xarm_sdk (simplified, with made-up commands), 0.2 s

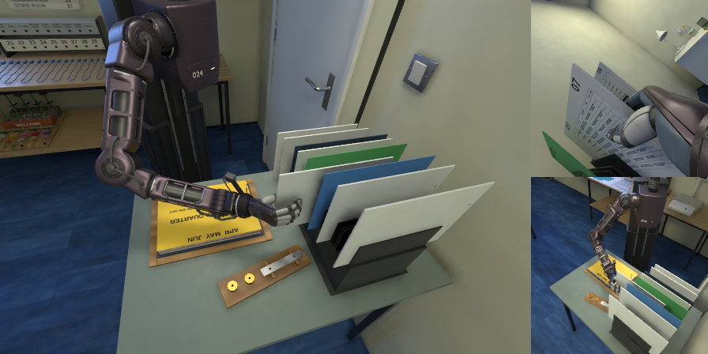R 554 -140 206, 54 82 20, 81 -57 14, 13, tips 12 27 104, 17 52 105, 3 52 106, -11 53 102, -24 54 92. Base. Camera 703 -518 660, -39 61 -70, 81 59 6
arm.set_servo_cartesian([553.8, -140.2, 206.5, 34.6, -76.2, -158.8])
arm.set_gripper_position(140)
arm.move_thumb(12.3, 26.5, 104.5)
arm.move_index(17.1, 52.4, 105.4)
arm.move_middle(3.2, 52.4, 105.5)
arm.move_ring(-10.8, 52.8, 102.4)
arm.move_little(-23.6, 54.1, 91.9)
base.move(0.0, 0.0, 0.0)

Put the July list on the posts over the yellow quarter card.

arm.set_servo_cartesian([563.6, -125.7, 206.5, 37.6, -72.4, -157.6])
arm.move_thumb(12.2, 26.9, 104.7)
arm.move_index(17.0, 52.4, 105.3)
arm.move_middle(3.2, 52.5, 105.5)
arm.move_ring(-10.9, 53.4, 101.8)
arm.move_little(-23.6, 53.9, 91.8)
base.move(0.0, 0.1, 0.0)
